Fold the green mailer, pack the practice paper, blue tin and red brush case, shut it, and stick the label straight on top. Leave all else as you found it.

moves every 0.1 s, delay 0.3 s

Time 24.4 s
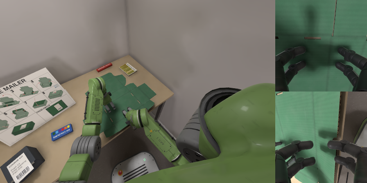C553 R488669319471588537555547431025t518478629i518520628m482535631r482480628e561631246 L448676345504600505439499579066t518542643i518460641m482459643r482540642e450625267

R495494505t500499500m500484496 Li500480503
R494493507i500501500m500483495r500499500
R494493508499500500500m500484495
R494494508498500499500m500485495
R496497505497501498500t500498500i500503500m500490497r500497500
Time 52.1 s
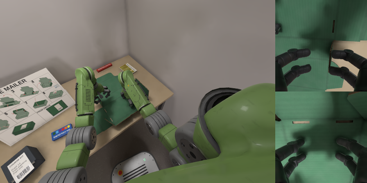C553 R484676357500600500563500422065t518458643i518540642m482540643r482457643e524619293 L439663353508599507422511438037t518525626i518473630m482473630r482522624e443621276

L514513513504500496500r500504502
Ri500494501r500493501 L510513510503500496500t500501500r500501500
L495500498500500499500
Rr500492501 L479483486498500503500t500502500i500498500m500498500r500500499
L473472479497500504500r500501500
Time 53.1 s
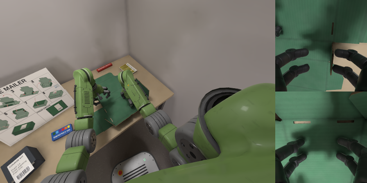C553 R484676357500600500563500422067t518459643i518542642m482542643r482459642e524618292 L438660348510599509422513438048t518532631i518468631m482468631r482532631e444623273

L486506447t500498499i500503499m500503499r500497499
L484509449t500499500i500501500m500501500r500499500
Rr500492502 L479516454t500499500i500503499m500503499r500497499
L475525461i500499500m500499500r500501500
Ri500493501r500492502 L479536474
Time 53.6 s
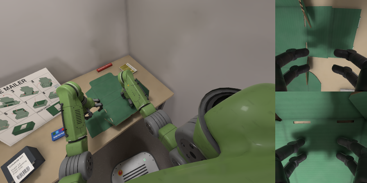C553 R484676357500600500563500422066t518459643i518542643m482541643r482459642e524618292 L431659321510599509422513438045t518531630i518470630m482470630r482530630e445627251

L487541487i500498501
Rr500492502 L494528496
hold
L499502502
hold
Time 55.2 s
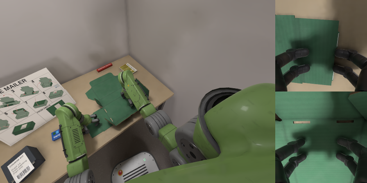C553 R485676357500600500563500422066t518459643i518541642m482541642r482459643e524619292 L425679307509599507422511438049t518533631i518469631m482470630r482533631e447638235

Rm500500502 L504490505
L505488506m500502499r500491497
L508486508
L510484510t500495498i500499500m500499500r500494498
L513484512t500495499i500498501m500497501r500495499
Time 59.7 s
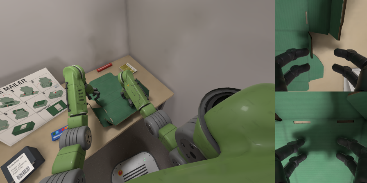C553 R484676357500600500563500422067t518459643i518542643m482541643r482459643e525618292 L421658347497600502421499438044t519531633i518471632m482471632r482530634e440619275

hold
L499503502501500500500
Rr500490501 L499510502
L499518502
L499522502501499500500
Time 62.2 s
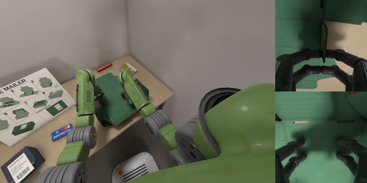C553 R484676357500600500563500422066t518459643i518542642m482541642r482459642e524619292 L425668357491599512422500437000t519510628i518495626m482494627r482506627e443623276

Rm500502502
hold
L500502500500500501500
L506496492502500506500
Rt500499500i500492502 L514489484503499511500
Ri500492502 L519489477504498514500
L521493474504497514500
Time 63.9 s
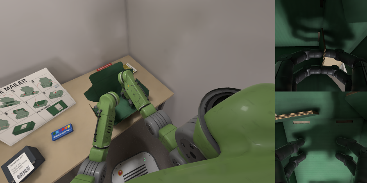C553 R484676357500600501563501422065t518459643i518540643m482539643r482458644e524619293 L441666337457584534427489433000t519510630i518495628m482495626r482506626e456639247

R500467503500506500500t500504500i500498499m500496499r500508500
R501459502500512500500t500508499i500495498m500488497r500518498
R503465501500519500500t500501497i500504497m500499497r500506497
R504471502500524500500t500501500i500502500m500499500r500503500
R506475503499530499500t500507498i500492498m500491498r500510498
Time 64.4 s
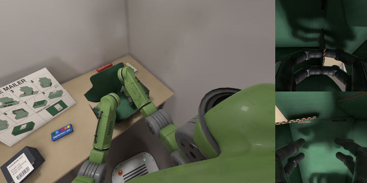C554 R485667356499600500559500419058t518461643i518535643m482539644r482456645e525616291 L442665336457584534427490433000t519510630i518495627m482495626r482507625e456640244

R508476504499534499500t500501497i500500494m500499494r500501494
R510482506499535499500t500500494
R512489508499535500500t500497495i500504494m500504494r500496494
R513495510500535500500i500502496m500502496r500499495e504498506
R514499511500535500500i500498495m500498495r500503494e504498506
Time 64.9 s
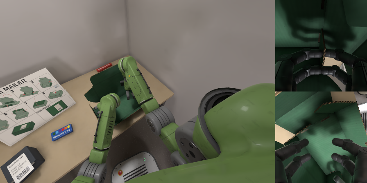C554 R489652357500600501512501401048t518467639i518531639m482531639r482468640e525611292 L442666336457584534427490432000t519510630i518495628m482495626r482507625e456640244

R515503513499535499500t500501498e504500506
R515504513499535499500t500503495i500497497m500497497r500503497e503502507
R515504514500535500500t500504496e504501506
R514504513500532500500t500503500i500497499m500497499r500503499
R508503508500520500500t500506500i500490497m500490497r500510497
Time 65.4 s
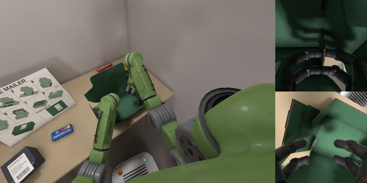C554 R497650362500600500450500414051t518465634i518532631m482532632r482468631e527610295 L442666336457584534427490432000t519510630i518495628m482495626r482507625e456640244

R502502504t500500501i500499500m500499500r500501500
R499502501500501499500t500503497i500495498m500495498r500505498
Rt500498498i500505501m500505501r500495501
Rt500499499i500504501m500504501r500496501
hold
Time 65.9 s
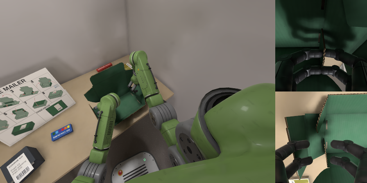C554 R502651366500600500422500438040t518470632i518526629m482526630r482474630e528610298 L442665336457584534427490432000t519510630i518495628m482495626r482507625e456640244

hold
R498500501
R497500501
hold
hold
hold
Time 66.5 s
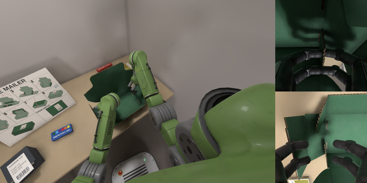C554 R502651366500600500422500438045t518469631i518530630m482530630r482470631e528610298 L442665336457584534427490432000t519510630i518495628m482495626r482507625e456640244

R502522502t500499501
R504541502t500501500i500496499m500496499r500505499
R503540501t500501500i500498500m500498500r500502500
R500526501t500504499i500497500m500497500r500503500
R499520501t500502499r500501500
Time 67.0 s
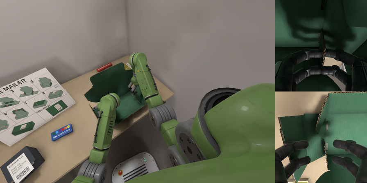C554 R502657366500600500422500438045t518469631i518530630m482530630r482470631e528612298 L442665336457584534427490432000t519510630i518495628m482495626r482507625e456640244

R499518501t500506498i500492497m500492497r500508497
R499511501t500509497i500487495m500486495r500514495
Rt500509497i500487495m500487495r500514495
Rt500498502i500505503m500505503r500495503
Rt500496503i500506504m500505504r500493504
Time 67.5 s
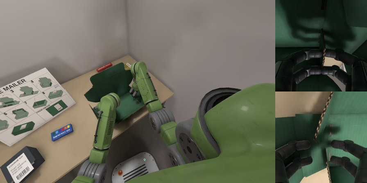C554 R503669366500600500422500438034t518474629i518524629m482524629r482476629e529620296 L442665336457584534427490432000t519510630i518495628m482495626r482507625e456640244

Rt500497503i500507504m500506504r500492504
Rt500502501i500499501m500499501r500500501
R498502501t500504499m500497499r500503499
Rt500506498i500493498m500492497r500508498
Rt500504500i500496500m500496500r500504500
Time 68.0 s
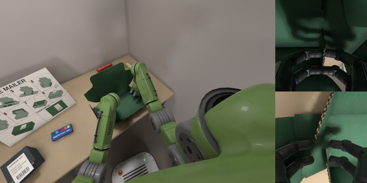C554 R503669366500600500422500438031t518476631i518523630m482523631r482477630e529621296 L442665336457584534427490432000t519510630i518495628m482495626r482507625e456640244

R499501501t500502499i500496498m500496498r500503499
Rt500505497i500492496m500492496r500507496
Rt500508495i500488493m500487492r500512493
Rt500506497i500491495m500489494r500509495
Rt500504500i500495499m500491497r500505499
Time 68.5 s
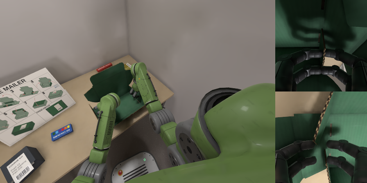C554 R503670366500600500422500438019t518482630i518517629m482518629r482483629e529621296 L442665336457584534427490432000t519510630i518495628m482495626r482507625e456640244

Ri500499502m500496500r500501502
R499501501t500504500i500496501m500494499r500503501
Rt500504499i500495499m500493498r500505499
Rt500505498i500494498m500493497r500505498
R498503501i500494497m500493496r500506497
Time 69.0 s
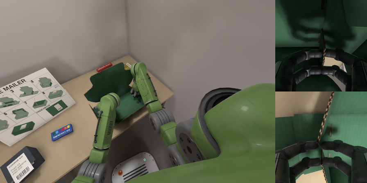C554 R503670366500600500422500438003t518489627i518508625m482510627r482492625e529621296 L442665336457584534427490433000t519510630i518495628m482495626r482507625e456640244

R498503500m500492495
R497503499t500505497i500493496m500491495r500507496
R495505498
R491511498503500497500
R488519497505500493500r500508495
R487526497506500490500m500492496r500509495
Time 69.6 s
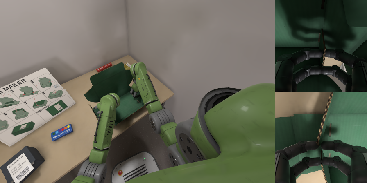C554 R502670366500600500422500438001t518490627i518507626m482509627r482492626e529621296 L442665336457584534427490432000t519510630i518495628m482495626r482507625e456640244

R488527498506500490500i500494498r500510494
R493520498504500494500
R498513499
Ri500495499m500494498r500509496
R500509499499500499500
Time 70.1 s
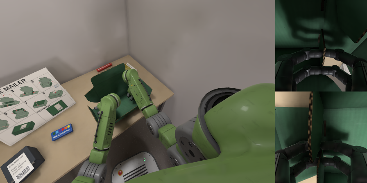C553 R497676365512599511423516439000t518490627i518506624m482508625r482492625e526625293 L442666336457583534427490433000t519510630i518495628m482495626r482507625e456640244

Rm500494499
L496513501
L497508502
L499503502t500490493i500514491m500513494r500485494
L499502502t500496497i500505497m500505498r500494498
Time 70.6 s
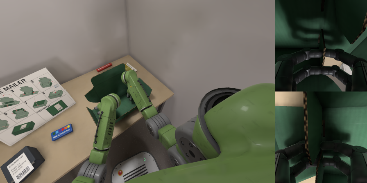C553 R497676365512599512423517439000t518490627i518506625m482508625r482492625e526625292 L442666336457583534427490433000t519510631i518495628m482495625r482507625e456640244

Lt500501500i500500499m500500499r500500499
Lt500501499i500499499m500499499r500501499
R501507499m500493498 Lt500502499i500498499m500499500r500502500
Lt500502499i500497500m500498500r500503501
Rr500508497 Lt500506500i500492501m500495501r500507503
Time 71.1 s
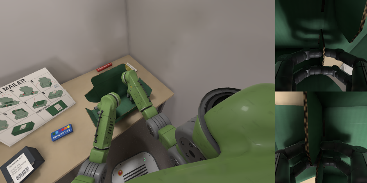C554 R497677364513599511423517439000t518490627i518506625m482508626r482492625e527625291 L443666335457584533427489433000t519511631i518495629m482494626r482507625e457639244

Lt500507501i500491502m500492503r500511505
Li500492502m500492504r500514507
Lt499502500i500495501m500494503r500515507
Lt499499499r500512506
Lm500498501r500500501
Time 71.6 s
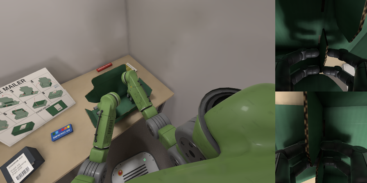C554 R497677364513599511423517439000t518490627i518506625m482508627r482492625e527625291 L442666336458585532427489433015t519518631i518487629m482488628r482512626e457639244

L500498499499500499500t500501500i500497500m500496501r500497499
L502491497497501494500t500504500i500495500m500494500r500498498
L503483495494503488500t500502500i500496500m500496500r500499499
L502478493493503485500t500507500i500492500m500492500r500505499
Rm500493497 L499478490493503484500t500502500i500497500m500498500r500502500
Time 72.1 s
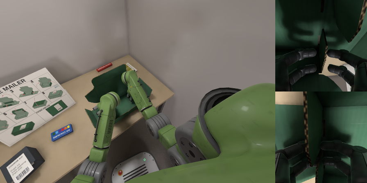C554 R498677364513599511423517439000t518490627i518506625m482508627r482492625e527625291 L443666335459586531427489433021t518519631i518482630m482482630r482521631e457639245

L491480484493503484500t500507500i500493500m500493500r500507500
L483482477492502484500t500501500i500499500m500499500r500501500
L475483470492502485500t500507501i500494500m500494500r500506500
L469484466492501485500t500501500i500499500m500499500r500501500
L466487464493501485500t500506501i500494501m500493501r500506501
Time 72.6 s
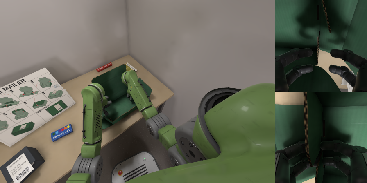C554 R497677364513599511423517439000t518490627i518506625m482508627r482492625e527625291 L442655329485596522422503438035t518526631i518475630m482475630r482525630e453634248

L465491464495501486500t500505502i500494503m500494503r500506503
Rt500506496e500503500 L463500466500501487500m500494503r500506503e493474473
Re500504500 L464510470504500489500e496486474
L477521482505500492500e499503483
Re500499499 L492528493504500494500
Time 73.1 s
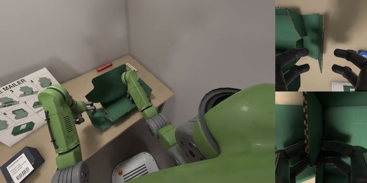C554 R498677364513599511423517439000t518490627i518506625m482508627r482492625e527626291 L426649311512598513423518439049t518533632i518468632m482468632r482532632e446622240

Rt500505497 L500531499503500496500
L501528500503500497500
L501519500502500498500
hold
hold
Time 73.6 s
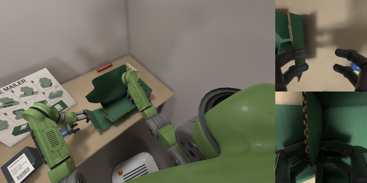C554 R498678364513599511423517439000t518490627i518506625m482508627r482492625e527626291 L419662305525595520426533441052t518534633i518466633m482466633r482534633e445624232

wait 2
L501500499500500500500
L502499498
hold
Lm500499501
hold
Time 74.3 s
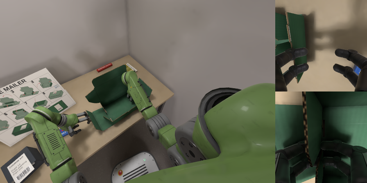C554 R498678364513599511423517439000t518490627i518506625m482508627r482492625e527626291 L419665305527594522426535442052t518534633i518466633m482466633r482534633e446626231

hold
L500481499497500503500m500500499
L500464500495500506500i500500499r500499499
L508463506495500507500m500501498
L519472513495501506500t500499500i500501500m500501500r500499500
